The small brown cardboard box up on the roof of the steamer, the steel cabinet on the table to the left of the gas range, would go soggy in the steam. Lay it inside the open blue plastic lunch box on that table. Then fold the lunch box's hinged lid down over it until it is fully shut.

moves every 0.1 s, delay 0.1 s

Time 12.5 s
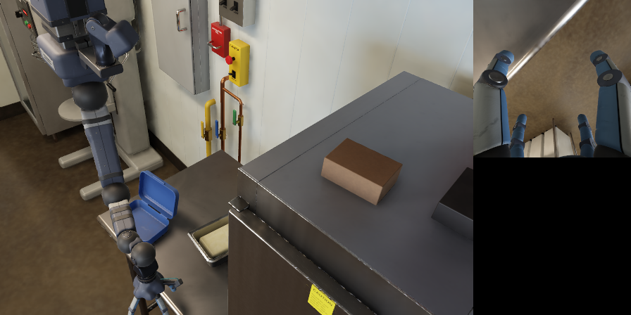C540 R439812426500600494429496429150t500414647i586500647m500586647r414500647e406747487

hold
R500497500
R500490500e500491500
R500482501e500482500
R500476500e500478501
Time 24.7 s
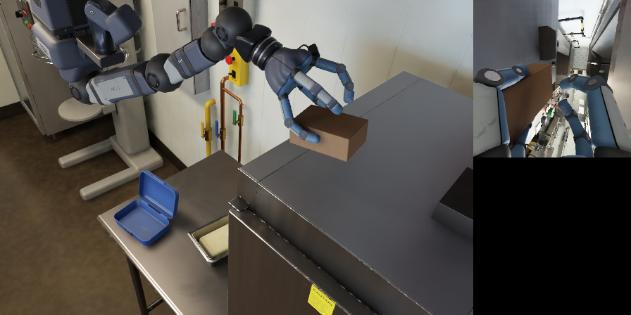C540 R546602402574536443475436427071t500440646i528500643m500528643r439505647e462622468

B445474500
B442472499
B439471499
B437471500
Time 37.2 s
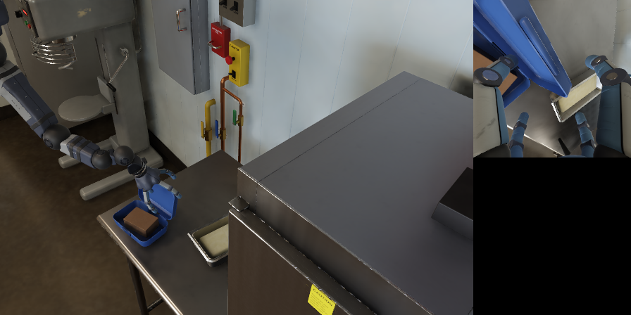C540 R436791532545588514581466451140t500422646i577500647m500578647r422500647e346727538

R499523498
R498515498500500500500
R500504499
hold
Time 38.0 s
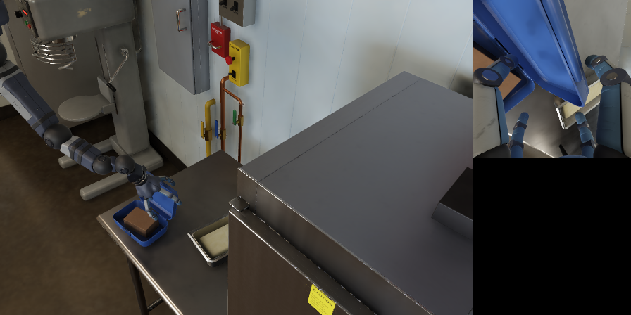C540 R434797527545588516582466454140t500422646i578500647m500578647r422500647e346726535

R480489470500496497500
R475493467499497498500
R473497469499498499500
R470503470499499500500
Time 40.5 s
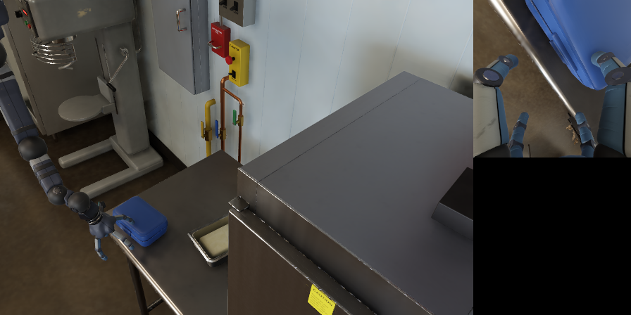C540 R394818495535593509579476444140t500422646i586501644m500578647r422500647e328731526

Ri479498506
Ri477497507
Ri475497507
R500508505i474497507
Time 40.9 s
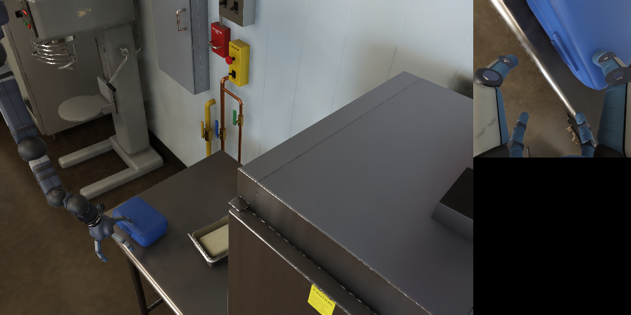C540 R394819495536593511579476444140t500422646i586501644m500578647r422500647e328731524

R500502505i472496507
R500493504i471496507
R501481503494500505500i472496506
R502471501494498504500
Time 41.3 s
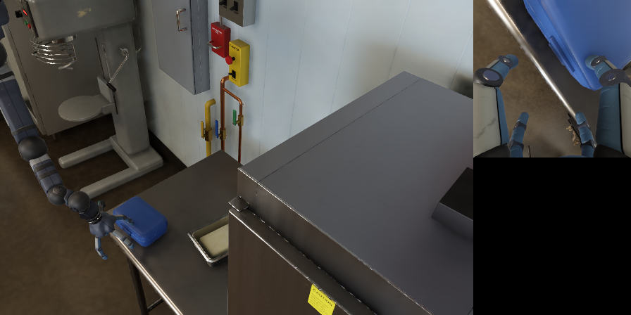C540 R394817496534593509579476444140t500422646i573500649m500578647r422500647e327732526

R501463500492497502500i497499500
R499461499489498500500i515502497
R496465503488499496500i519502496
R494469505488501492500i516502497
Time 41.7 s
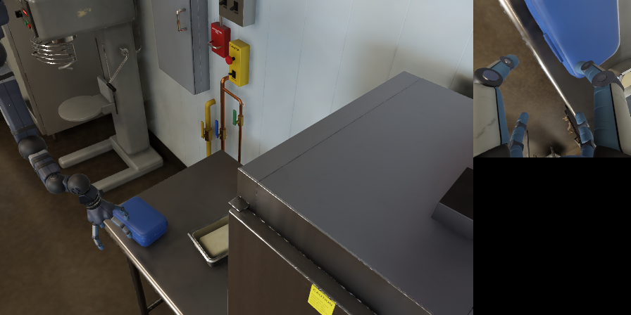C540 R394799496535594496581468450139t500422647i569499649m500578647r422500647e322736534

R492475506490502492500i509501498
R494481506493502493500
R497489503
R499497501499500499500
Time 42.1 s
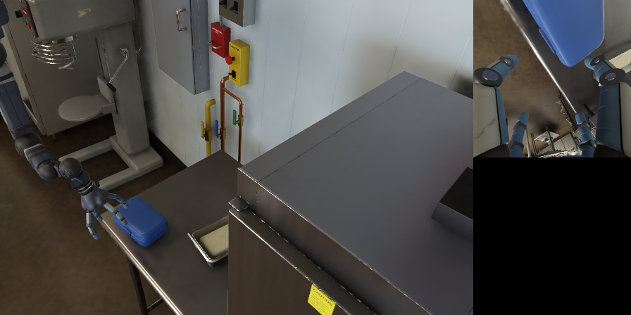C540 R392791498543589485576455452140t500422647i577500647m500578647r422500647e314740543

hold
hold
R500500500
hold
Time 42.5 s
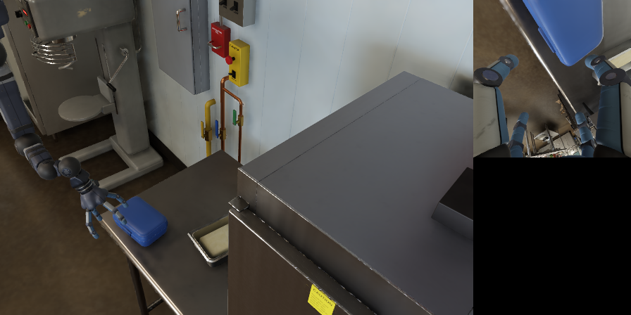C540 R392791498543589485576455452140t500422647i578500647m500578647r422500647e315740543

hold
hold
hold
hold
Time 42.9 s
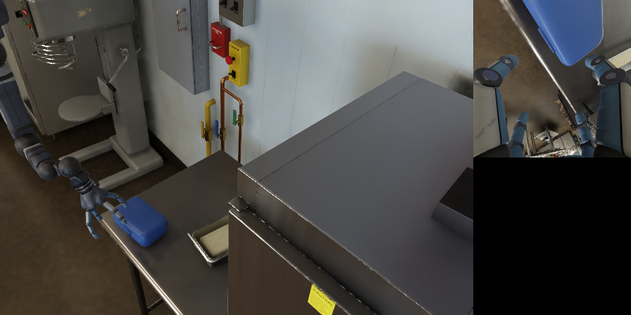C540 R392791498543589485576455452140t500422647i578500647m500578647r422500647e315740543

hold
hold
hold
hold
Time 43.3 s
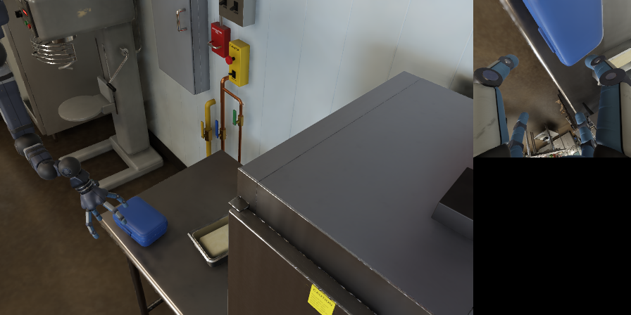C540 R392791498543589485576455452140t500422647i578500647m500578647r422500647e315740543

done
